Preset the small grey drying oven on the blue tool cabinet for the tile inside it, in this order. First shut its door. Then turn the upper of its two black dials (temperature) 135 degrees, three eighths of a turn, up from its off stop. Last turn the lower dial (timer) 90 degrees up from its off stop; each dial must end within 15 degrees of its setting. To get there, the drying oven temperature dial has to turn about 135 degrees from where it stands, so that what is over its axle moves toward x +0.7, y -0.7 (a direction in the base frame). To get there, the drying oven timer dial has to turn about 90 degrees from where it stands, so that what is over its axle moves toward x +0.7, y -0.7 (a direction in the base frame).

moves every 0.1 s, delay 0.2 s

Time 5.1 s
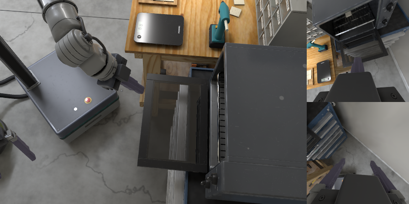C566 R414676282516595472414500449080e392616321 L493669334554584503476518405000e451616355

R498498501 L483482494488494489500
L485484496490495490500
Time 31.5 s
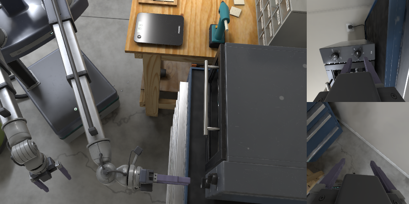C566 R412771283517594471414500450080e388712323 L528713278600500492500600500042e459712307

L486499502
hold
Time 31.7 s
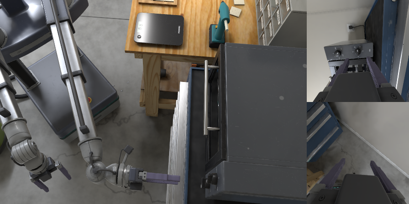C566 R412771283517594471414500450080e388712323 L520713279600500491500600500064e450712309

hold
hold
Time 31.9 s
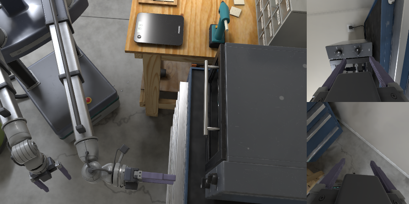C566 R412771283517594471414500450080e388712323 L518713279600500491500600500080e449712309

hold
hold
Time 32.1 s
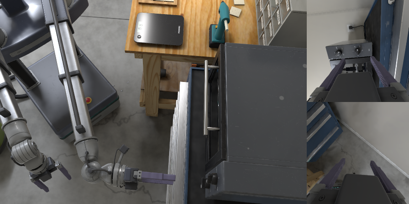C566 R412771283517594471414500450080e388712323 L519713279600500491500600500080e449712309

hold
hold
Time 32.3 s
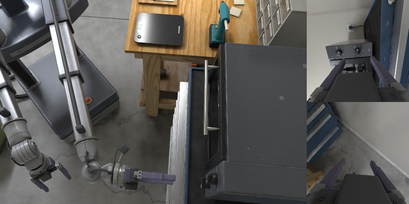C566 R412771283517594471414500450080e388712323 L519713279600500491500600500080e449712309

hold
hold
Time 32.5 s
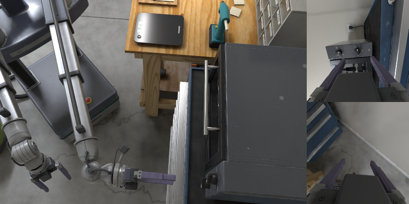C566 R412771283517594471414500450080e388712323 L519713279600500491500600500080e449712309

hold
